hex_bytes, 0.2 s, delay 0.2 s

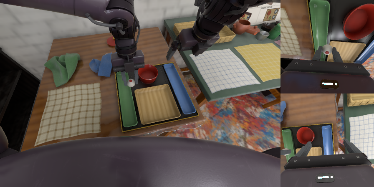R 171 308 355, -7 94 33, 98 1 20, 110. L -40 378 274, 5 97 -24, 98 0 20, 35. Base. Head 0 60. Camera 1169, 0 87 50, 100 0 0

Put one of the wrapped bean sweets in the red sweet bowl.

80080080080080080000090C9627B4800800800B41800800800800800
